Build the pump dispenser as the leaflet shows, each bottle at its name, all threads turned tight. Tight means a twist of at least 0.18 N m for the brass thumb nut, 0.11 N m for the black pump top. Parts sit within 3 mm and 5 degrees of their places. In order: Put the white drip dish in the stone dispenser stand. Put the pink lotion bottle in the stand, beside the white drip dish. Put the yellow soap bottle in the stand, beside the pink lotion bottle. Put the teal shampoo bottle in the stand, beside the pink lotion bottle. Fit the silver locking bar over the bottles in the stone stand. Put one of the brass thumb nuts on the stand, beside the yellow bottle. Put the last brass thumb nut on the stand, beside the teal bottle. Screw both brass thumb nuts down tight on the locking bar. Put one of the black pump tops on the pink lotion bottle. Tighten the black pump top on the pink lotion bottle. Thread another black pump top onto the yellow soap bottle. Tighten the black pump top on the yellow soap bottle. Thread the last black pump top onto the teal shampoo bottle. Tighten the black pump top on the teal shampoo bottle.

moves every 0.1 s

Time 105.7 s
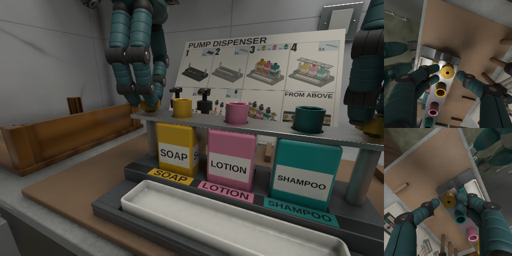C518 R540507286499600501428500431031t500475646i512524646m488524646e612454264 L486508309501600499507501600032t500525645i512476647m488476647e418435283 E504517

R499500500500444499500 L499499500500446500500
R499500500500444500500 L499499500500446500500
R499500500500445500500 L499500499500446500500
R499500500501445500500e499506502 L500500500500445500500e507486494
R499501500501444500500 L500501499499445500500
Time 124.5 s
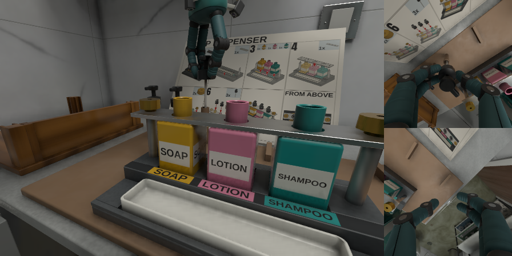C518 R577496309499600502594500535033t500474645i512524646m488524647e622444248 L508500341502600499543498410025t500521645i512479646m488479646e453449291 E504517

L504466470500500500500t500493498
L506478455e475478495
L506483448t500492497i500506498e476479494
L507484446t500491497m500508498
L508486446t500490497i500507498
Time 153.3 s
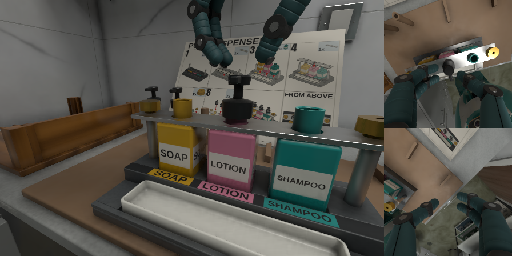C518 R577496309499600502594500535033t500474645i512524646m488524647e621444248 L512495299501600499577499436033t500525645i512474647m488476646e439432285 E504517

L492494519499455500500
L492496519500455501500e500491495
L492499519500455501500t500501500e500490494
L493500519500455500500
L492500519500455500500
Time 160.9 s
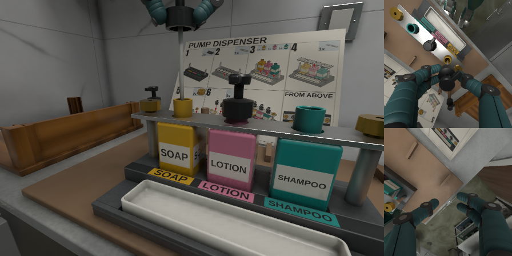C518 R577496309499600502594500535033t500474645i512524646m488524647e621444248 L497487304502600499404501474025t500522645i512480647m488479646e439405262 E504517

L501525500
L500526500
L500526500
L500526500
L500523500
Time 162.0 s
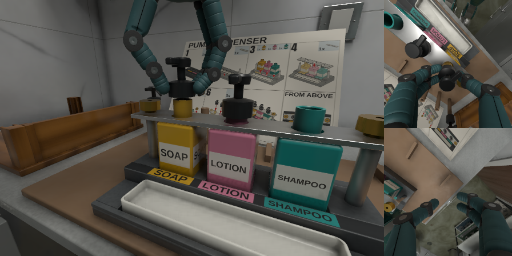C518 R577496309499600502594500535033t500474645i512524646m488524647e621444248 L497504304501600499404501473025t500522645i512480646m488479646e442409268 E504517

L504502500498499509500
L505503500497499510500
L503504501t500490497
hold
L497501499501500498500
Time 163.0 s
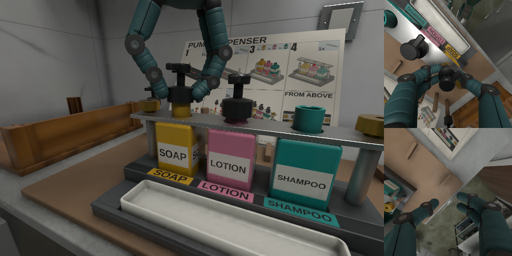C518 R577496309499600502594500535033t500474645i512524646m488524647e621444248 L497506303496600498404495472025t500521645i512480646m488479646e446410268 E504517

L499501499501500496500
L500501500501500496500
L501501500
L502501501
hold
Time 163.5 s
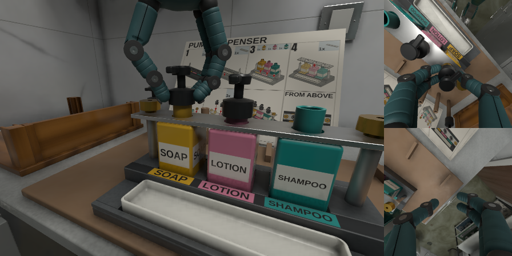C518 R577496309499600502594500535033t500474645i512524646m488524647e622444248 L497507303501600499404501472025t500521645i512480646m488479646e443410268 E504517

hold
hold
hold
L500500500500499500500
L500502500
L500504500
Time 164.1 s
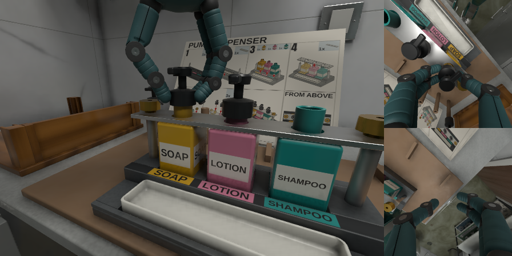C518 R577496309499600502594500535033t500474645i512524646m488524647e621444248 L497507304501600499404501471025t500521645i512480646m488479646e443410268 E504517

hold
L500501500500504500500
L500501500500524500500
L499502501500545500500
L500502501500555500500
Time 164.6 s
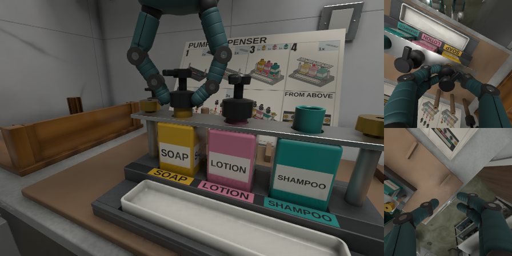C518 R577496309499600502594500535033t500474645i512524646m488524647e621444248 L497507304502600499400502505025t500521645i512480646m488479646e440413271 E504517

L500501501500557501500
L500502501500558500500
L501502501500558500500
L501502500500558500500
L501502500500558500500
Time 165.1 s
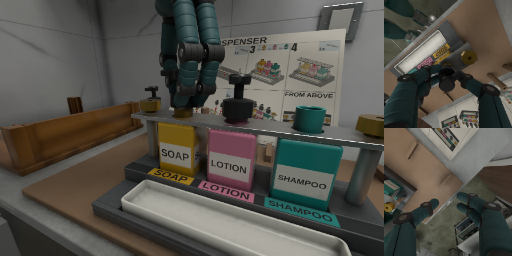C518 R577496309499600502594500535033t500474645i512524646m488524647e622444248 L497507304501600499466502594025t500521645i512480646m488479646e433421278 E504517

L501502500500558500500e492514509
L501502500500558500500
L501502499500558500500
L501502499500558500500
L501502499500558500500e494514507
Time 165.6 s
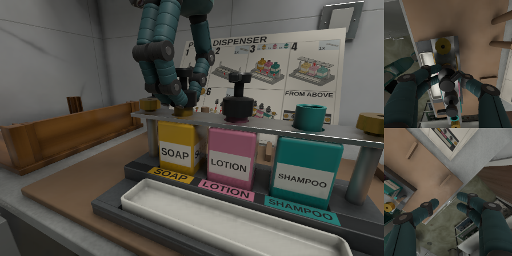C518 R577496309499600502594500535033t500474645i512524646m488524647e622444248 L498507304501600499566501575025t500521645i512480646m488479646e429429283 E504517

L501502499500558500500
L501502498500558500500e496511505
L501502498500558500500m500508498
L501502498500558500500
L500502498500558500500
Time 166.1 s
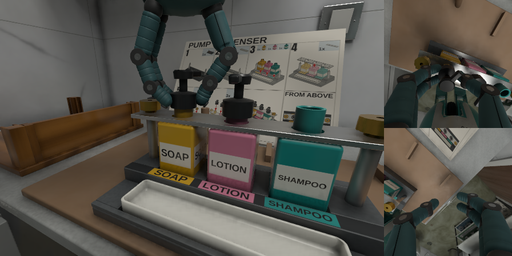C518 R577496309499600502594500535033t500474645i512524646m488524647e622444248 L498508304500600499599499488024t500521645i512480646m488479646e427436286 E504517

L500502498500558500500e496512505
L500502499500558500500
L500502499500558500500
L499502499500558500500e497510503
L499502499499558500500
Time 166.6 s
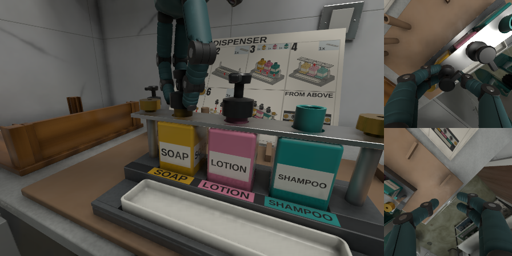C518 R577496309499600502594500535033t500474645i512524646m488524647e622444248 L498508303501600500527500404025t500521645i512480646m488479646e425442288 E504517

L500502499499555500500
L500502500500534500500
L500502500500513500500
L500502499
hold
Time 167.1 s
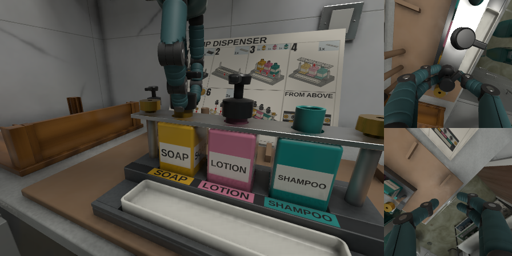C518 R577496309499600502594500535033t500474645i512524646m488524647e621444248 L498508303501600499485500401026t500522645i512479646m488478646e424445289 E504517

Lt500493498i500507499m500506498
Lt500498499i500502499m500502499
Lt500501500i500499500m500499500
Lt500502500i500498500m500498500
Lt500503500i500497500m500497500
Lt500504500i500496500m500496500
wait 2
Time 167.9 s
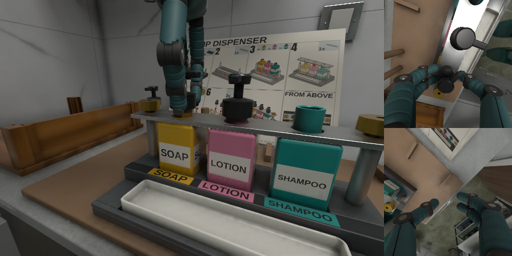C518 R577496309499600502594500535033t500474645i512524646m488524647e621444248 L497508303501600499485499401035t500526645i512475646m488474646e424445289 E504517

L500498500t500502500
L500489500i500499500
L500479500500496500500
L500472500500476500500i500499500e501481493
L500472501500454500500e502477491
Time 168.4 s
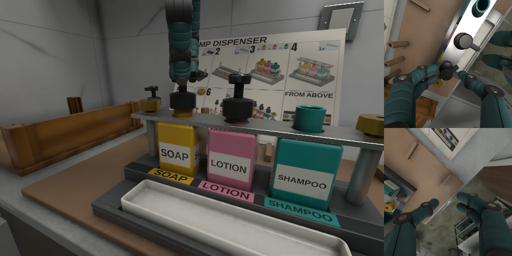C518 R577496309499600502594500535033t500474645i512524646m488524647e621444248 L498499303501600499510499400037t500528645i512474646m488474646e425441287 E504517

L501479501500445500500e503478491
L501488501500443500500e503482492
L500496501500443500500e503485493
L500498501500443500500e503486493
L500500500499443500500
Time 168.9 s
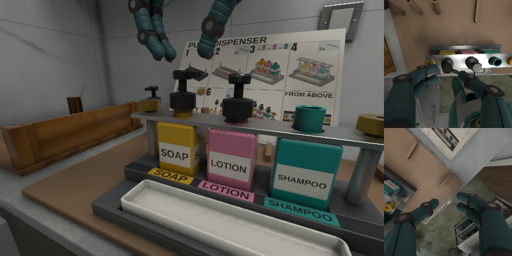C518 R577496309499600502594500535033t500474645i512524646m488524647e622444248 L498494303501600499592499461037t500528645i512473646m488474646e426431283 E504517

L501500501500443500500
L500501501500443500500e504487493
L500500501500443500500
L499499501500442500500
L499500501500442500500e504486491
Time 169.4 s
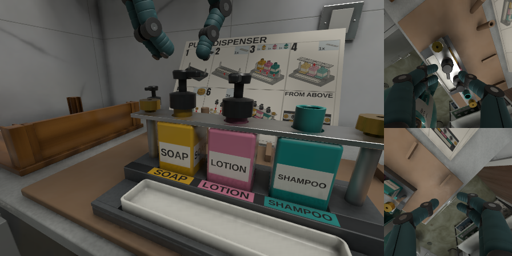C518 R577496309499600502594500535033t500474645i512524646m488524647e621444248 L498494304501600499578500562037t500528645i512473646m488474646e428424279 E504517

L499500501500443500500
L499500500500443500500
L499500500499443500500e508484489
L499500500499443500500
L500499500500443500500
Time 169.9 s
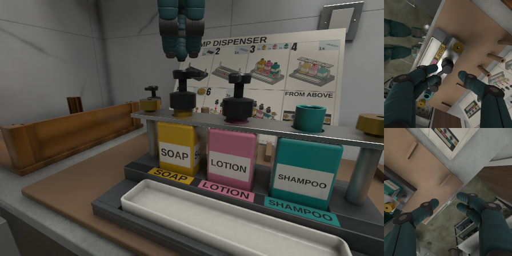C518 R577496309499600502594500535033t500474645i512524646m488524647e621444248 L497494304501600499483502598037t500528645i512473646m488474646e432416274 E504517

L499500500500443500500
L499500500500443500500
L499500499500443500500e512484485
L500499499500443500500
L500499499500443500500
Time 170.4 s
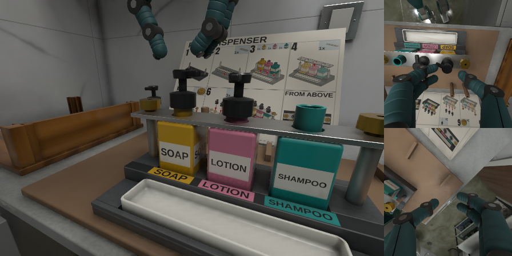C518 R577496309499600502594500535033t500474645i512524646m488524647e622444248 L497494304501600499405501532037t500528645i512473646m488473646e438408267 E504517

L500501499500443500500
L499504499500447500500
L499512500500467500500
L500520500500488500500
L500525500
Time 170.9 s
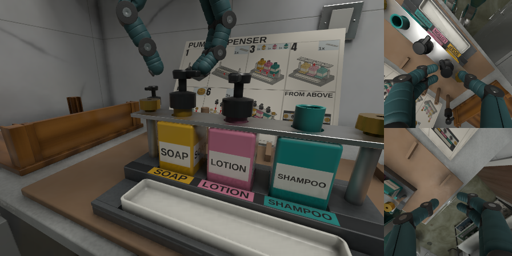C518 R577496309499600502594500535033t500474645i512524646m488524647e622444248 L497500303501600500404501470037t500528645i512473646m488473646e445405263 E504517

L500525500
L500519500
L500513500
L500507500
hold
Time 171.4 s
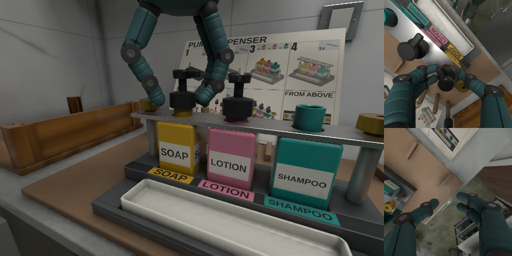C518 R577496309499600502594500535033t500474645i512524646m488524647e622444248 L497508304501600499404501471037t500528645i512473646m488473646e448408266 E504517

hold
Lt500497500i500504500m500503500
Lt500496500
Lt500496500i500504500m500504500
Lt500496500i500504500m500504500
Lt500496500i500504500
Li500502500m500501500
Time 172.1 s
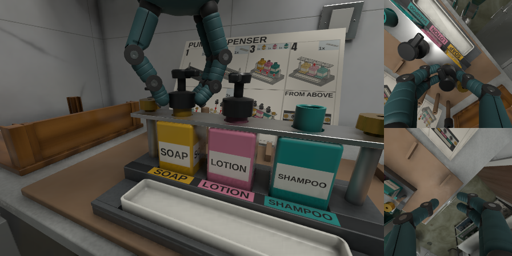C518 R577496309499600502594500535033t500474645i512524646m488524647e622444248 L497508304501600500404501471027t500523645i512478647m488478646e448408266 E504517

Lt500489496i500508497m500508498
Lt500481492i500515494m500514495
L500500500500504500500t500483493i500514495m500513496
L500500500499523500500t500484494
L500500501499542500500t500485495
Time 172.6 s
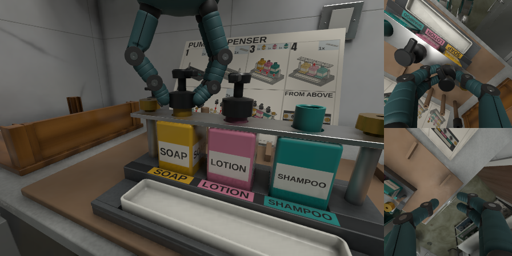C518 R577496309499600502594500535033t500474645i512524646m488524647e621444248 L497508304501600499401501485024t500520644i512479646m488480646e446409267 E504517

L501500501500551499500i500512497m500511497
L501500501500554499500t500486495m500510497
L501501500500554500500
L501501501500553500500t500487495i500511496m500509497
L501501500500554500500t500488496i500511497e489513510
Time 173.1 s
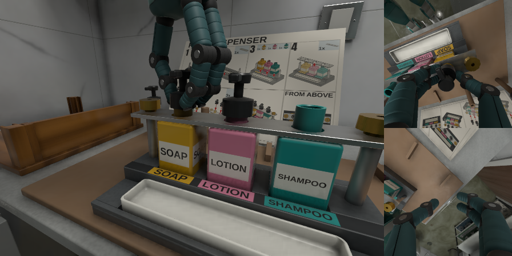C518 R577496309499600502594500535033t500474645i512524646m488524647e622444248 L497508304501600498441502581024t500521645i512479646m488480646e437417275 E504517

L500501500500554500500t500489496i500510497m500508498
L501501500500554499500
L501501500500553499500
L501501500501553499500t500490497i500509497
L501501499501554500500e494513508
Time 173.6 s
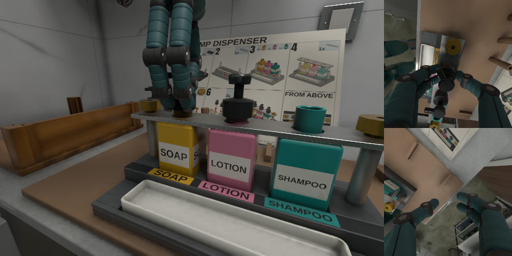C518 R577496309499600502594500535033t500474645i512524646m488524647e621444248 L498508304502600498527501596024t500521645i512479646m488480646e431425280 E504517

L501501499500554500500
L501501500500554500500m500507498
L501501500500554499500e494512506
L501501499500550499500
L500501499501531500500
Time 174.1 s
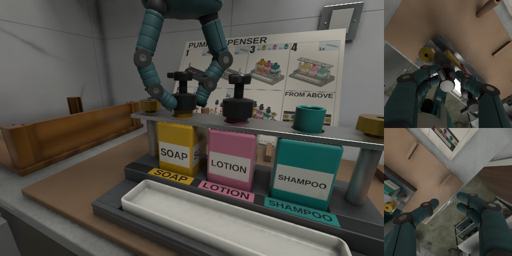C518 R577496309499600502594500535033t500474645i512524646m488524647e622444248 L498508304501600498597499525024t500521645i512479646m488480646e428431284 E504517

L500501500500511500500
L501501500500502500500
hold
Lt500493498i500506499m500505499
Lt500498499i500502499m500502499
Lt500501500i500499500m500499500
Lt500502500i500498500m500498500
Lt500503500i500497500m500497500
Lt500504500i500496500m500496500
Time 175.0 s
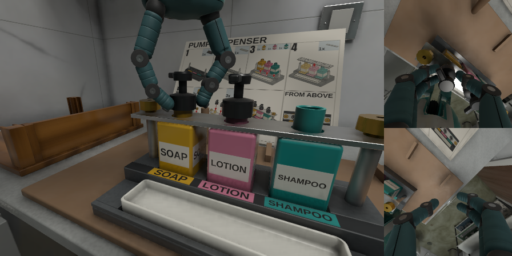C518 R577496309499600502594500535033t500474645i512524646m488524647e621444248 L498508304501600498598499520029t500523645i512477646m488477646e428432284 E504517

L500500500
hold
L500498500500496500500t500502500
L500489501500477500500m500499500
L499479501500456500500e502479488
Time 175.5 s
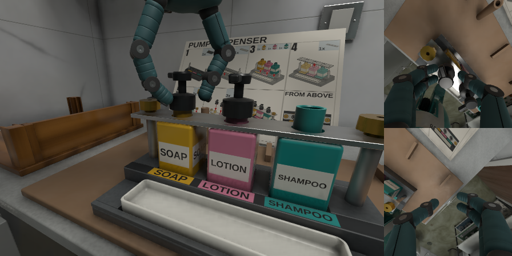C518 R577496309499600502594500535033t500474645i512524646m488524647e621444248 L498507304501600498594500534036t500527645i512474646m488474646e428431283 E504517

L499472501500447500500
L499471500499445500500
L499479500499445500500
L499488501499445501500e508481487
L499495501499445501500
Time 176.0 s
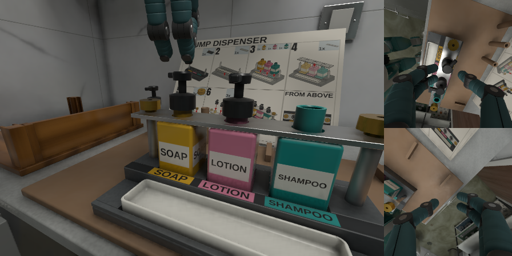C518 R577496309499600502594500535033t500474645i512524646m488524647e622444248 L498494304502600498510502599037t500528645i512474646m488474646e431419275 E504517

L499498500500445501500
L499500499500445501500
L499500500500445500500e510485487
L499502500500445500500
L500504499500445500500e510490491
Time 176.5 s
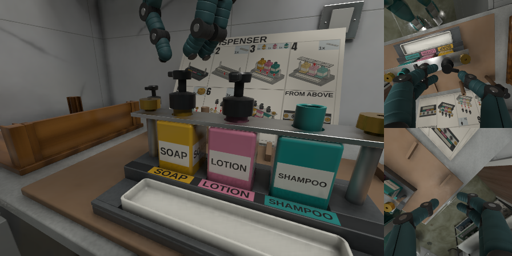C518 R577496309499600502594500535033t500474645i512524646m488524647e622444248 L497495304501600499419502559037t500528645i512474646m488474646e436411269 E504517

L500511499500445500500e510495496
L499520500499445500500
L499526500499445500500
L500524499500448501500
L500518499500468500500
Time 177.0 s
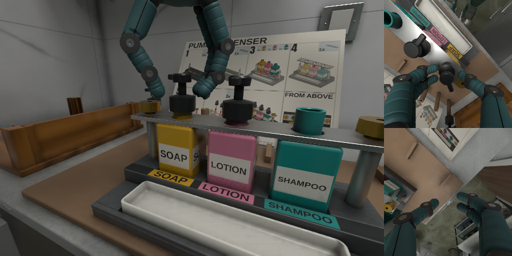C518 R577497309499600502594500535033t500474645i512524646m488524647e621445248 L497506304501600499406500466037t500528645i512474646m488474646e445409266 E504517

L500513500500489500500
L499507500
L500502500
hold
hold
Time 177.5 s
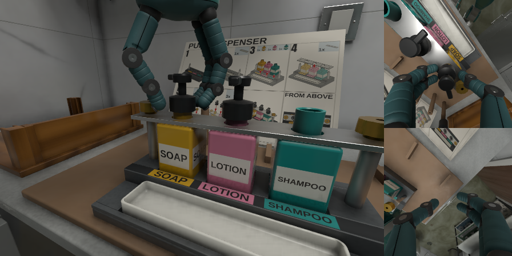C518 R577496309499600502594500535033t500474645i512524646m488524647e621445248 L497509304501600499407501463037t500528645i512474646m488474646e446409267 E504517

hold
Lt500497500i500504500m500503500
Lt500496500m500504500
Lt500496500i500504500
Lt500496500i500504500m500504500
Lt500496500i500504500m500504500
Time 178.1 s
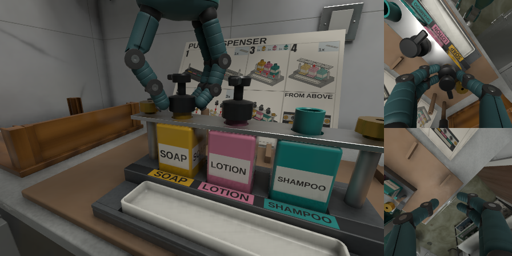C518 R577496309499600502594500535033t500474645i512524646m488524647e621445248 L497509304501600499407501463028t500523645i512478647m488478646e446409267 E504517

Lt500496500i500501500
Lt500500501m500499500
Lt500491497i500508498m500506498
Lt500482492i500516495m500514495
Lt500476489i500519493m500518494
L500500500500504500500t500479490
L500500500500523500500t500479491
L500500500501544499500
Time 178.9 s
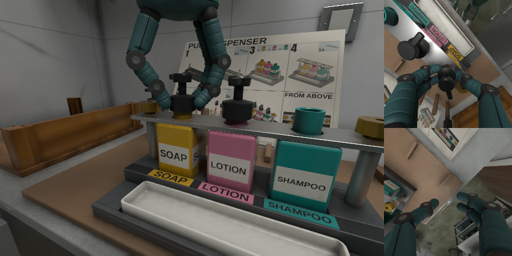C518 R577496309499600502594500535033t500474645i512524646m488524647e621445248 L497509304501600498403501477023t500520645i512479646m488480646e445410268 E504517

L500501501501554499500
L501501501500557500500
L501500501500557500500
L501500501501556500500
L501501501501556500500
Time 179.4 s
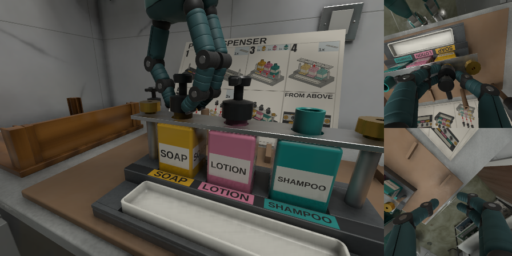C518 R577496309499600502594500535033t500474645i512524646m488524647e621445248 L497509304502600499431502572023t500520645i512480646m488480646e436418275 E504517

L501501500500557500500t500480492i500517494
L501501500500557500500
L501501500500557500500
L501501500501557499500e493513508
L501501500501556499500
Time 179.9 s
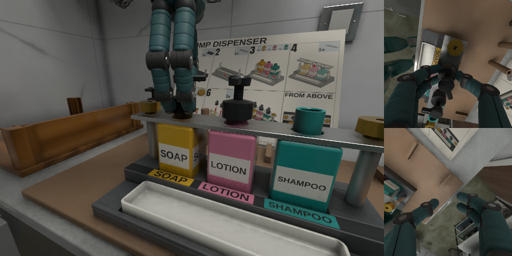C518 R577496309499600502594500535033t500474645i512524646m488524647e621444248 L498509304502600498530501595023t500520645i512480646m488480646e431426281 E504517

L501501499501556500500
L501501499501557500500
L501501499500557500500e496512506
L501501499500555500500
L501501499501549500500
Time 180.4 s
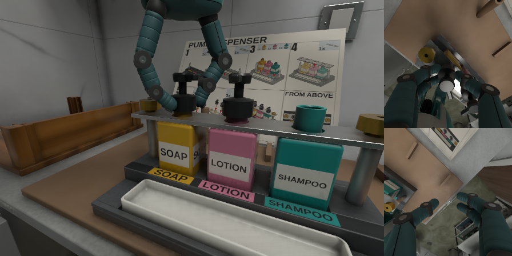C518 R577496309499600502594500535033t500474645i512524646m488524647e622444248 L498509304501600498598499521023t500520645i512480646m488480646e428433284 E504517

L500501499500542499500
L500501499500539499500
L500501499500538500500e498506502
L501501499500537500500
L501501499500537499500
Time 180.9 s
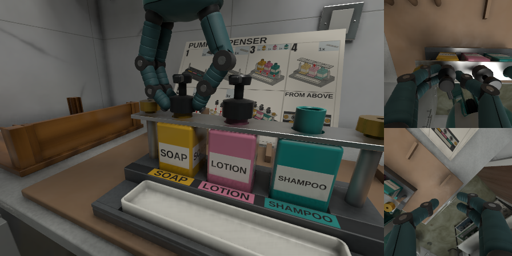C518 R577496309499600502594500535033t500474645i512524646m488524647e621444248 L498509303501600499586499449023t500520645i512480646m488480646e426438286 E504517

L500501499500538499500
L500501500500536500500
L501501500500523500500
Lt500481492m500513495
L502500500
